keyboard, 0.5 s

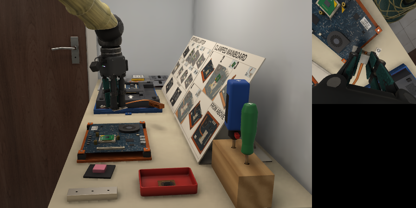R -131 272 1041, 4 100 3, -59 1 80, 23. Base. Camera 365, 0 26 97, 100 0 0

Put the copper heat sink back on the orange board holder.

> a1 r1 s58 k1 q21 j1 x23
